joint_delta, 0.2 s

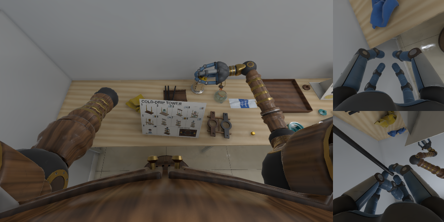R joints 71 44 -79 89 116 -79 -110, 650 -208 332, 5 97 -26, -49 25 84, 0, tips 0 34 119, 14 -1 181, 0 35 179, -13 -1 180. L joints 1 55 124 140 -15 -106 -35, 205 611 213, 37 31 -87, 33 -93 -19, 38, tips 0 29 179, 29 0 179, 0 -29 179, -29 0 179. Torso joints 527. Base. Camera 99 -2 951, 45 -1 -89, -2 -100 0

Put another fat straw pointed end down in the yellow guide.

R495497542434580507564500t500500500i491500496m500500500r508500496 L500500499501499499500500t500500500i500500500m500500500r500500500 T499 B500500500
